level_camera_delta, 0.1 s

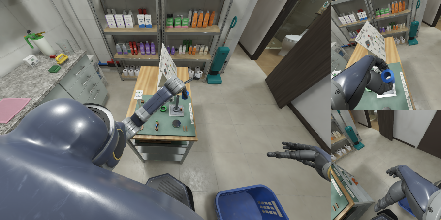R 426 426 128, -39 80 45, 90 23 37, 96, tips 15 -12 123, 21 106 124, 4 106 125, -13 107 122, -28 104 102. L 116 491 492, 43 90 9, 20 0 -98, 35, tips 15 -19 124, 24 -69 125, 6 -69 125, -10 -42 56, -22 -42 51. Head 32 53. Camera 726, -1 80 60, 100 1 0

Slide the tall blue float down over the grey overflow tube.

R500500500500500500500 L457498514500499500486t502480495i498510497m500509497r500500500l501500500
